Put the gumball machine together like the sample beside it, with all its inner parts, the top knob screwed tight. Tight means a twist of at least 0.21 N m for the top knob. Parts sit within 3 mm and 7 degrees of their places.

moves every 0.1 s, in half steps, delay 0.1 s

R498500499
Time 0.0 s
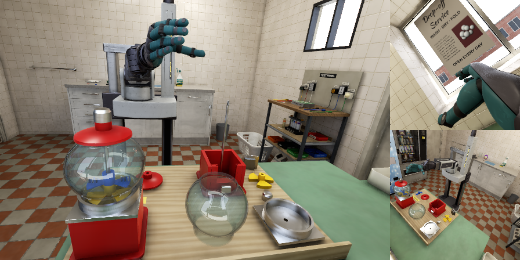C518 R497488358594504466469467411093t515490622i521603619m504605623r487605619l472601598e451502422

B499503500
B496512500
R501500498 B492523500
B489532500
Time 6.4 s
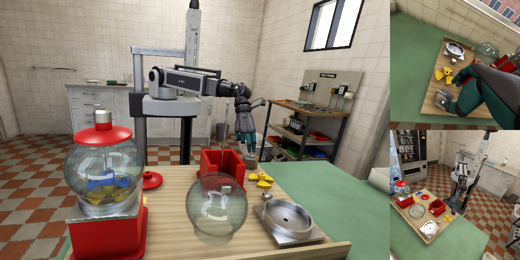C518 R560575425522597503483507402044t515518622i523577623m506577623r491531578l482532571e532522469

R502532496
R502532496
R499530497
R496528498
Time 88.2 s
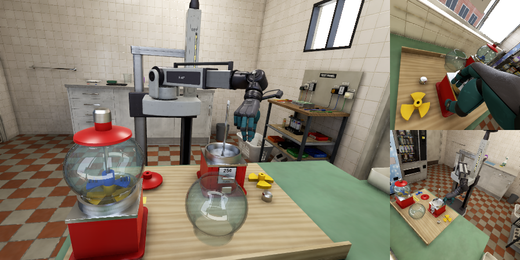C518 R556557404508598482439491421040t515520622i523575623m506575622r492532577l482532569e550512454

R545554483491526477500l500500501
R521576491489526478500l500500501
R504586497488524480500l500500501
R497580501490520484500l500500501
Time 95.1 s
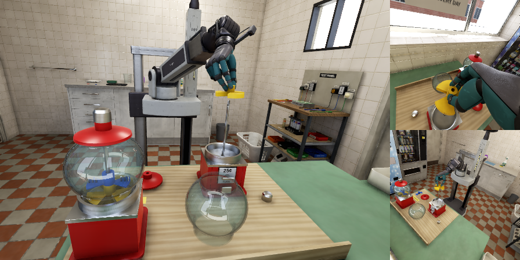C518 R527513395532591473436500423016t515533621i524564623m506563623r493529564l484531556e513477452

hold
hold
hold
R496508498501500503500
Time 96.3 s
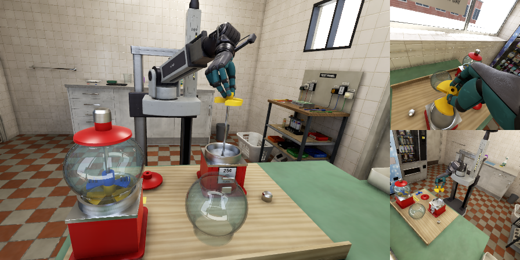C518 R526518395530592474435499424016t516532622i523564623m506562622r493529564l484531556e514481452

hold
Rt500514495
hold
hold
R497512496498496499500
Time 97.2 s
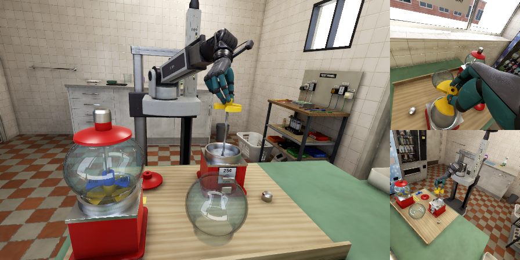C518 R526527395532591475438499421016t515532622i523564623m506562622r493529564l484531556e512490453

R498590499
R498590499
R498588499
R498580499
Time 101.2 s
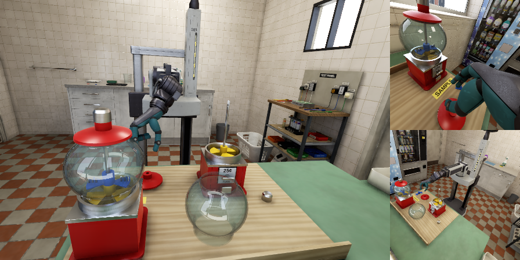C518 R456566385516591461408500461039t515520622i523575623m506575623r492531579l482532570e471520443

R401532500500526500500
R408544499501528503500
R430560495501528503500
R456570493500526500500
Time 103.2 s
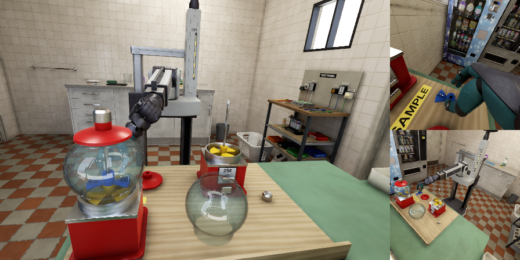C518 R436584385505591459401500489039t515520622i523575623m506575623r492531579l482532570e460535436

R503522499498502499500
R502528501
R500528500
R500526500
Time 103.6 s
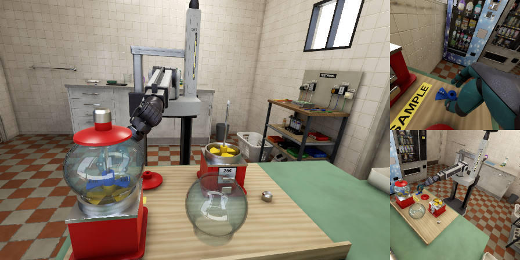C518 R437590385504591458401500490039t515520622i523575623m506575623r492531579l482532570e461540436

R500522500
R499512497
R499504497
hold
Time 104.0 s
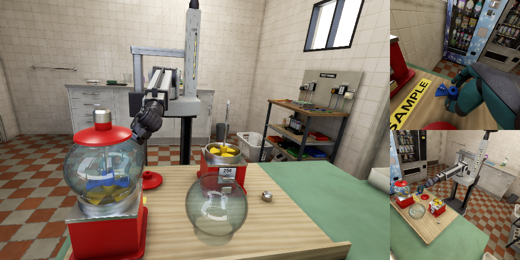C518 R437593385505591458401500490039t515520622i523575623m506575623r492531579l482532570e461542436

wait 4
Rt500504500i500496500m500497500
Rt500505500i500495500m500496500
Rt500505500i500494500m500496500
Rt500505500i500494500m500496500
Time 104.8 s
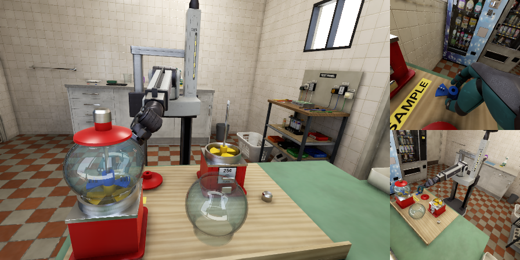C518 R437593385505591458401500490032t515524622i523571623m506572623r492531579l482532570e461542436

Rt500504500i500494500m500496500
Rt500504500i500494500m500496500
Rt500505500i500494499m500496500
Rt499505500i500494499m500496500
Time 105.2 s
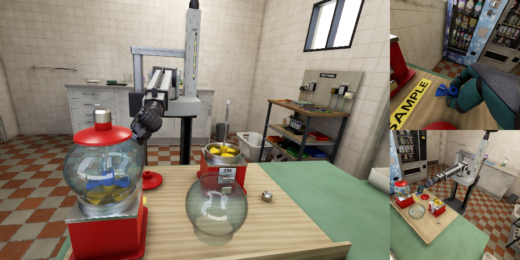C518 R437593385505591458401500490021t516529622i523563623m506567623r492531579l482532570e461542436

Rt499500500i501500500m500496500
Ri500501500m500496500
Rt500503499i500499500m501500500
Rt501510497i499496499m500498499r500500498l500500499
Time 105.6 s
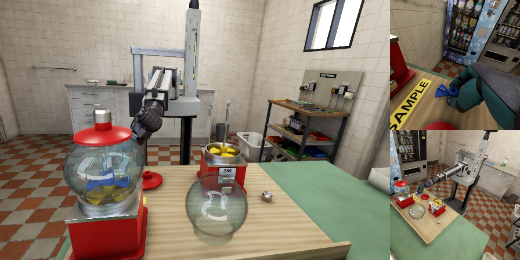C518 R437593385505591458401500490019t515528623i524563623m506563623r492531579l482532570e461542436

Rt501514496i499494499m500496498r500499496l501499497
Ri499494499m499494498l502499496
R498492499t501511497i499494499r500499496l502500496
R498476499500498500500r500499496l502500496
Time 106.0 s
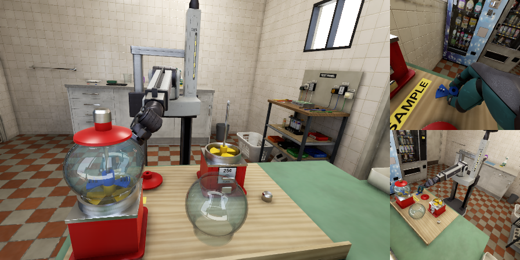C518 R437592385505591458401500490016t515531622i524561623m506564623r492530575l483531566e461542436

R498452499500492500500r500499496l501499496
R498430499500484500500t502512496r500499496l501499496
R503414499500476500500m500495498r500499496l500499496
R511406497500470500500r500499496
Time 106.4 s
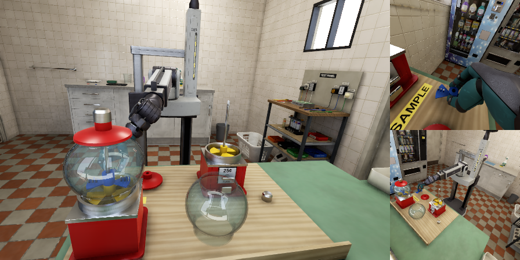C518 R437580385508591459402500481016t515531622i524561623m506563623r492529571l484530561e458530440

R528410490500466500500t502514495i499494498m500494497r500499496l500500498
R550422481500464500500t502515495i499493498m500493497r500499496l500501498
R567432479500464500500t502515495m500492497r500500496
R578438484498466499500l500501499
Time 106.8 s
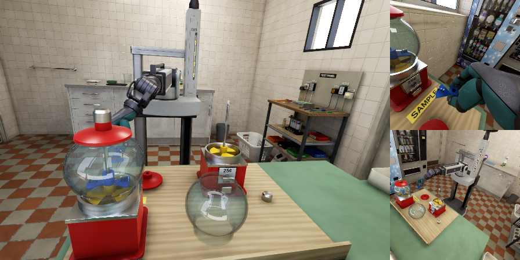C518 R446561383518591463410500456015t515532622i524561622m506563622r492528567l483530558e460515441

R582440489498466499500
R584440494500466500500
R583442501500466500500r500501498
R583442505499466497500
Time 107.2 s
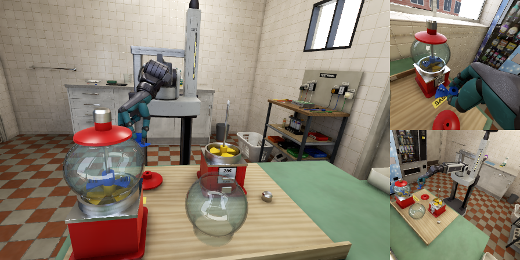C518 R464548381527591469424500435015t515532622i524561622m507563623r492528565l483531557e468504443

R583440510499466497500
R582440516501466498500
R582444520501464498500
R582446525501464498500
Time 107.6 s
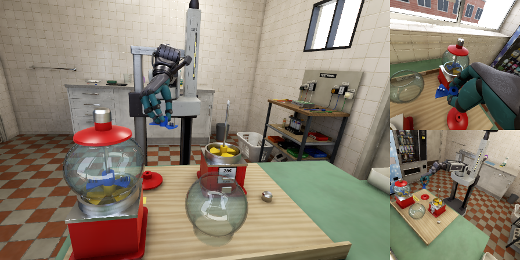C518 R483534385534591477443500418015t515532622i524561622m507563623r492529564l483531557e475494446

R582446529501464498500
R579446530501464498500
R580446524501464498500
R585444515501464498500
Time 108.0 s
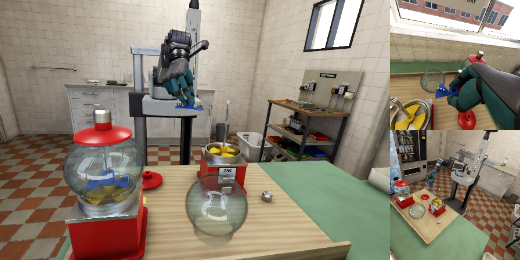C518 R503520392540591488471500404015t515532622i524561622m507563623r492529564l483531557e482484448

R584444508501464498500
R583446505501464498500
R572464504501466498500t503515495
R555496502501466498500
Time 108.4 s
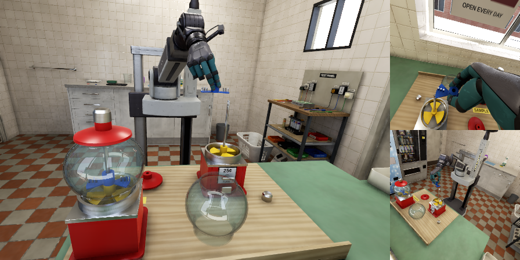C518 R520510394541591498494500400015t515532622i524561622m507563623r492529564l483531557e490474445

R535520498501470498500
R515530497501478498500
R504526497501488498500
hold
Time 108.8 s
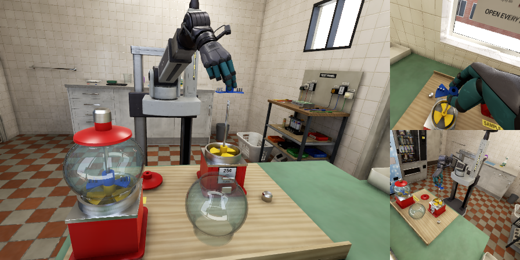C518 R526514395541591506514501401015t516531622i524561622m507563623r492529564l483531557e490478441

hold
hold
hold
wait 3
R499506497500506500500
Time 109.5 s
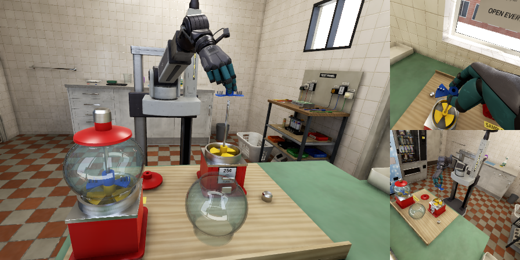C518 R526515395542591507515501401015t516531622i524561622m507563623r492529564l483531557e490478441

R499512497499510502500
R499514497499510502500
R499514497501508503500
R500512500501506503500
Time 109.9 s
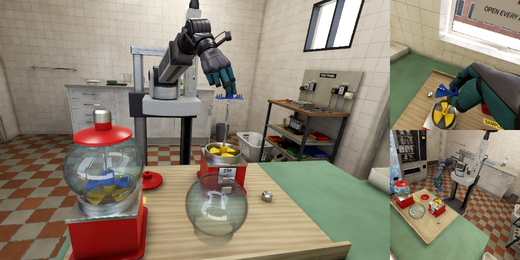C518 R527518395540591504507501400015t516531622i524561622m507563623r492529564l483531557e492480442

R498512499
R499512497
R497512496
hold
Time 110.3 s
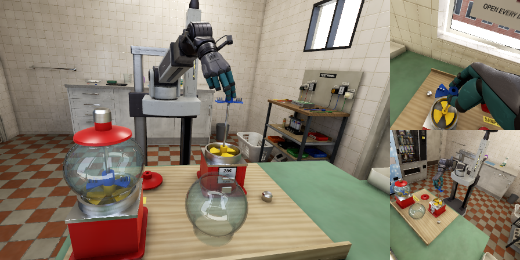C518 R527520395540592503506501400015t516531622i524561622m507563623r492529564l483531557e493483443

hold
R498500499
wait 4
R498514499m499491496
R498532499
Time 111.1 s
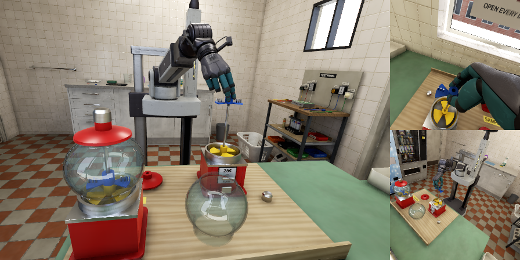C518 R527521395540592503506501400015t516531622i524561622m507563623r492529564l483531557e493484443

R499556497
R499576497
R498588499
R498590499
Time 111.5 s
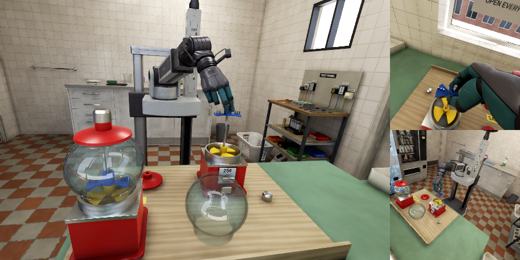C518 R527535395540592503506501400015t516531622i524561622m506563622r492529564l483531557e493497444

R498584499
R498572499
R498552499
R498534499
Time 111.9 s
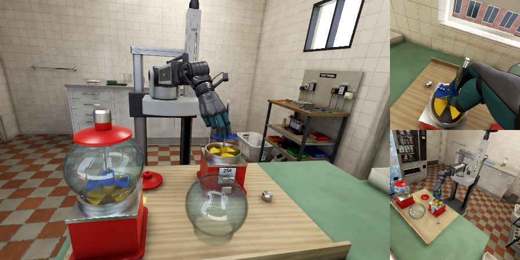C518 R527552395540591503506501400015t516531622i524561622m506563622r492529564l483531557e492509444

R498524499
R498520499
Rt501514496m500492497
R498504499
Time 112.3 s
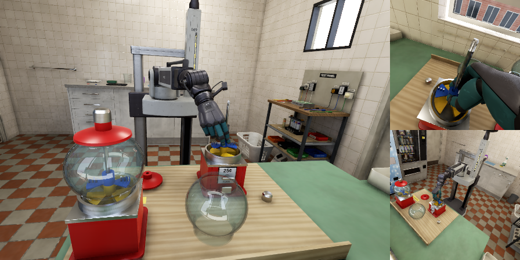C518 R527557395540592503506501400015t516532622i524561622m506563622r492529564l483531557e492513444

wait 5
R500502500t500507498i499496499m500496498
Rt500499500i500499500m500499500r500500501
Ri500501500m500501500r500500501
Rt500499500r500500499
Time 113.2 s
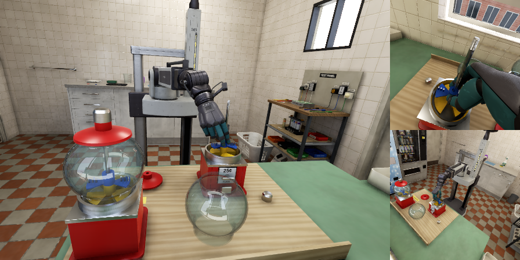C518 R527557395540592503506501400018t516530622i524562623m507564623r493529565l483531557e493513444

R498500499t500499500i500501500m500501500r500500499
Ri500501500m500501500
Rt500495500i500505500m500505500r500500501
R496498498t500492500i500509500m500509500r499500503l499501504
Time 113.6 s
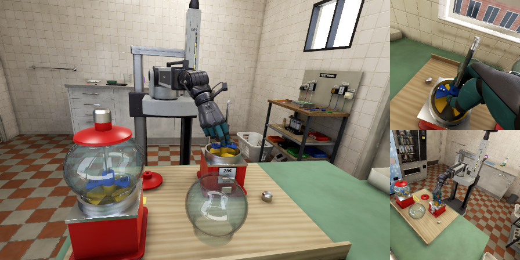C518 R527557395540592503506501400020t516529622i524563623m507566623r493529565l483531557e493513444

R490488497t499490500i500512500m500511500r499501509l500500508
R477478497t499489499i499513500m500511500l500500510
R459472497t499489499i499513500m500511500r500501506l500500506
R448470491499498502500t500489500i500512500m500511500r500501503l500501504
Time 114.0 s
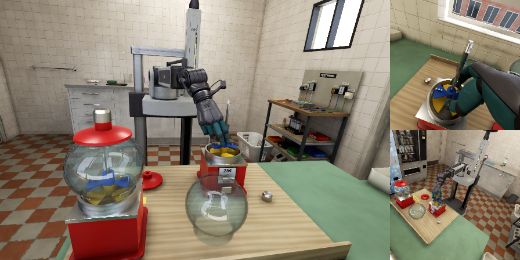C518 R522553395540592503506501400050t515516622i524580623m507581623r492530574l482531566e489509444

R454478467498498508500t500489500i500510500m500511500r500501503
R469486439500498513500t500489500i500511499m500511500l500501502
R488494415499498520500t500489500i500510498m500511500l500501502
R502498402499498524500t500489500i500510497m499511500l500500503
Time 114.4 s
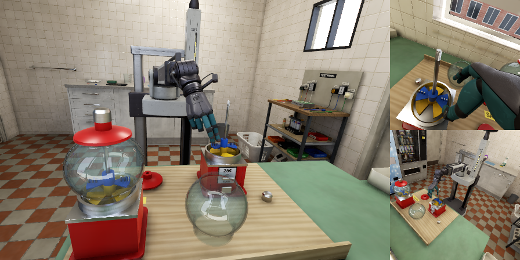C518 R515549383531595503508501400078t515502622i524594622m507595623r492531577l482532569e487505433

R506500397498498526500t500489500i500509497m499510500l500500502
R508500398496496525500t500492500
R507500400496496525500m500503500
R508502403496498525500
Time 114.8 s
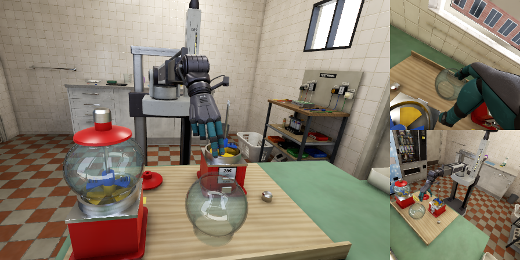C518 R515550363515599503511501401093t515491622i524603619m506604623r492531578l482532570e495502411

R508508412497498523500
R505516426498498521500
R503522454498498517500
R503526481496498512500
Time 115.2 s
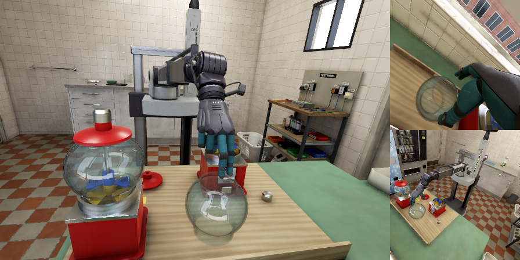C518 R516553345496600502512502401093t515490622i524603619m506605623r492531578l482532570e503503395

R501516494
hold
R497500501500500500500
hold
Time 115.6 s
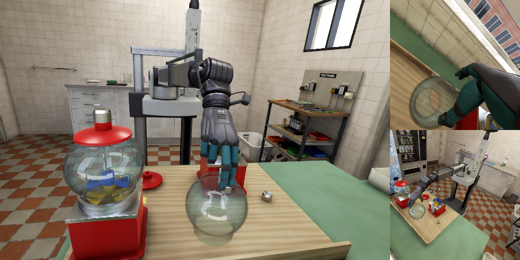C518 R516555344494600500513501401093t515490622i524603619m506605623r492531578l482532570e504505395

hold
hold
hold
R498512499
R498522499
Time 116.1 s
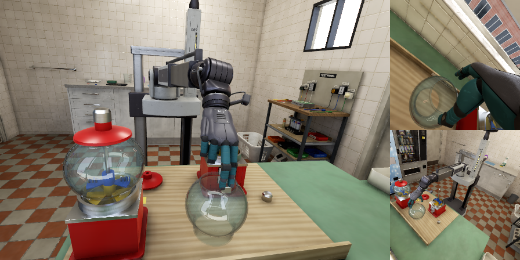C518 R516557345494600500513501401093t515490622i524603619m506605623r492531578l482532570e504506395

R498526499
R498528499
R500526500
R500520500
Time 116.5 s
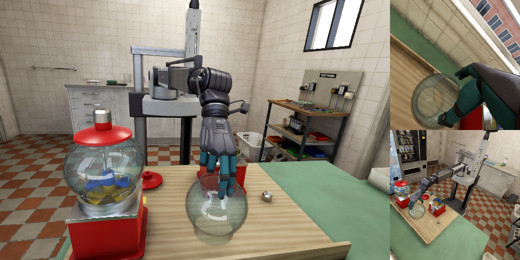C518 R517563345494600500513501401093t515490622i524603619m506605623r492531578l482532570e505511395

R498512499
hold
hold
hold
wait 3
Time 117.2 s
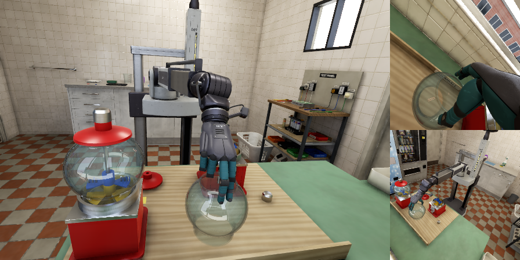C518 R516564345494600500513501401093t515490622i524603619m506605623r492531578l482532570e504513395

Rt500504500i500497501m500497500
Rt500505500i500496501m500495500
Rt500505500i500496501m500495500
Rt500505500m500495500
Rt500505500m500495500
Rt500499500i500499501m500495500
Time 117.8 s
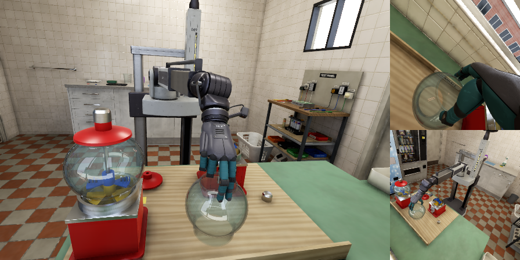C518 R516564345494600500513501401087t515497622i524599620m506598623r492531578l482532570e504513395

Rt500499500i500496501m501500500
Ri500500501m500501500
Rt500504500i500502499m500497500
Rt500510501i499500500m500494500r500500498l501500499
Rt500509501i500498500r500499496l501500497
R498496499i500497501m500494501l501499497
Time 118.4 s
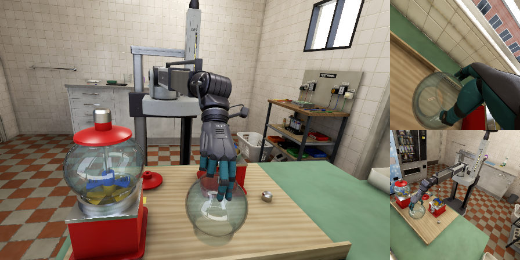C518 R516564345494600500513501401086t515497622i523599620m506598623r492531577l482532569e504513395

R498492499r500499496l501499497
R498486499t500509501m500493501
R498470499t500510501i500497501m500493500r500500497l501500498
R498446499500498500500t500512501m500492500r500500497l501500498
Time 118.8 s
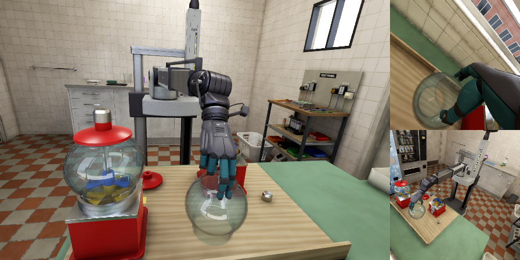C518 R516561345494600500513501401084t515498622i524598621m506597623r492530573l483531566e504510395

R498422499t500513501i499496501r500499496l501500498
R498404499500498500500t500514500m500491500r500499496l501500498
R498396499t500516500i499495501m500490500l501500498
R498394499500496500500
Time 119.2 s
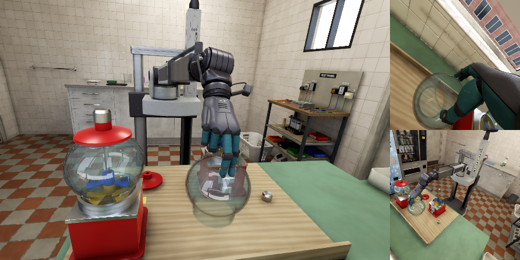C518 R516543344494600500514501401084t515499622i523598621m506597623r492529570l483531562e504493395

R497394501t500518500i500494501m500489499r499500497l501500498
R497396501500498500500
R500398509500498500500t500520500i500493502m500487500r500500497l501500498
R502400522500496500500t500522500i499492502r500500496
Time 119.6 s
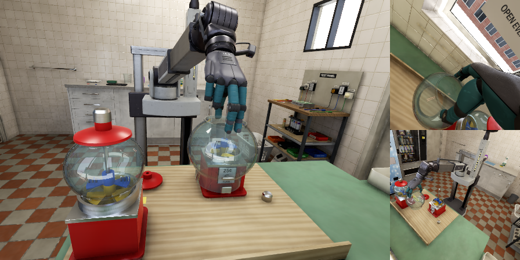C518 R516521345493600500516501401083t515499622i524598621m506597623r492529568l483531560e504473395

R506406539l500500498
R510418559500496500500
R512428572
R515438580503498499500
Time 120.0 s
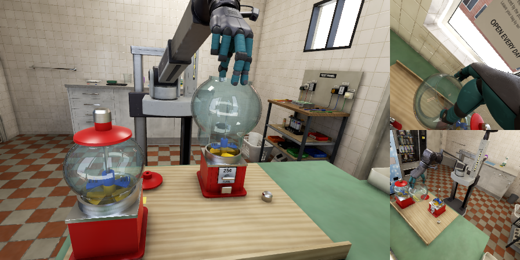C518 R519499357493600499519500402083t515499622i523597621m506596623r492529565l483531557e505457406

R516442585503496499500
R515444584
R515444584
R515444584502498501500
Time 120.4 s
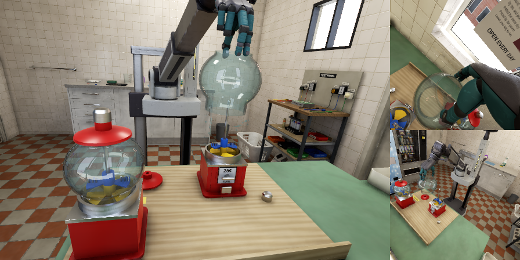C518 R522488374494600499521501402083t515499622i523597621m506596623r492529565l482531557e507447424

R516456583502496501500
R514480577501496498500
R511504557501496498500
R505524530
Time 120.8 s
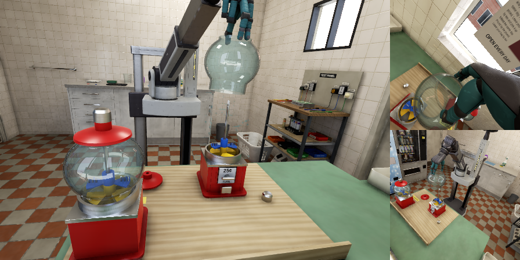C518 R526481393494600499524500403083t515499622i523597621m506596623r492529565l482531557e509444439

R501526507502498501500
R498514499
hold
hold
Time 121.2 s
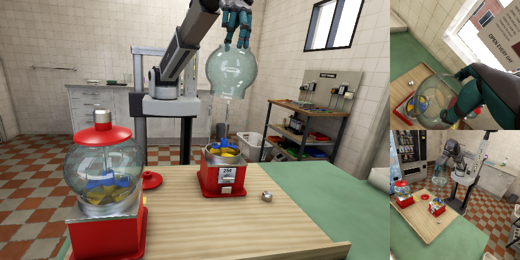C518 R527485394493600499525501403083t515499622i523597621m506596623r492529565l482531557e509447440

hold
hold
hold
hold
hold
